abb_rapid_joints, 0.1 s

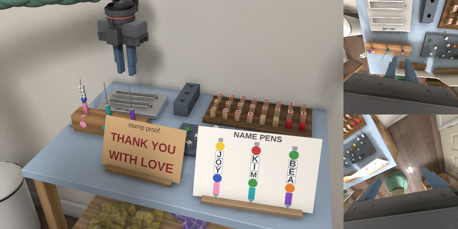R joints 121 50 -96 103 -67 102 -125, 718 -254 327, 0 0 -100, 0 -100 0, 110. L joints 122 54 -113 104 -72 89 -131, 755 330 191, -1 0 -100, 7 -100 0, 22. Torso joints 486. Camera 154 -184 553, 71 46 -54, 52 -85 -3
T_ROB_R: MoveAbsJ [120.6,49.7,-96.4,103.0,-67.2,101.9,-125.4], vmax, fine, tool0;
T_ROB_R: g_MoveTo 110.0;
T_ROB_L: MoveAbsJ [121.5,54.2,-113.0,103.7,-72.0,89.0,-130.6], vmax, fine, tool0;
T_ROB_L: g_MoveTo 22.1;
Set_torso [485.6];

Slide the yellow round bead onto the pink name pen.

T_ROB_R: MoveAbsJ [120.6,49.7,-96.4,103.1,-67.2,101.8,-125.4], vmax, fine, tool0;
T_ROB_L: MoveAbsJ [119.7,49.6,-112.3,102.4,-71.7,86.6,-131.1], vmax, fine, tool0;
Set_torso [486.5];
